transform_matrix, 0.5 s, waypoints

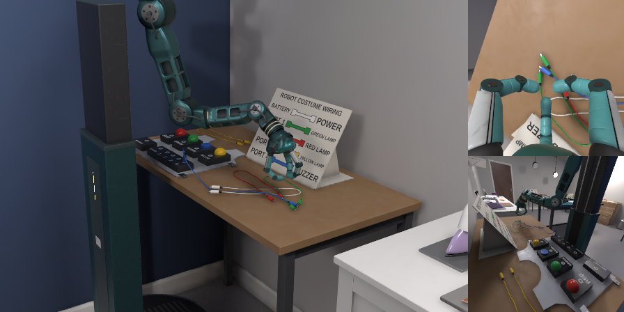R 333 -408 87, 5 -31 -95, -17 93 -31, 24, tips 0 -21 136, 18 10 136, -18 10 136. Base. Camera -829 -1921 825, 50 80 -33, 85 -53 0
matrix: -0.983 -0.173 0.054 0.333 -0.181 0.935 -0.306 -0.408 0.002 -0.311 -0.950 0.087; gripper: 0.024; thumb: 0.000 -0.021 0.136; index: 0.018 0.010 0.136; middle: -0.018 0.010 0.136
base: 0.000 0.000 0.000

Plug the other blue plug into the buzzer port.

matrix: -0.964 -0.253 0.085 0.339 -0.267 0.917 -0.297 -0.434 -0.003 -0.309 -0.951 0.003; middle: -0.017 0.009 0.136
